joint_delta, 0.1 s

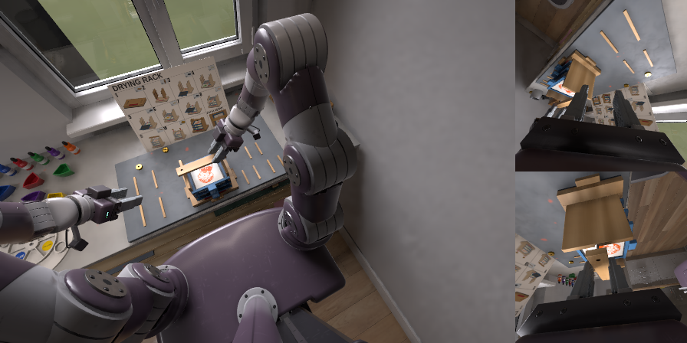R joints 1 19 21 113 -120 -47 39, 394 -54 201, 0 63 -78, -100 0 0, 29. L joints 32 -6 32 127 -118 -40 45, 347 219 228, 37 -43 -82, 76 65 1, 46. Torso joints 705. Base. Camera 0 -27 782, 42 -20 -88, -43 -90 0

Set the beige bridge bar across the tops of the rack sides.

R500501503500504502495490
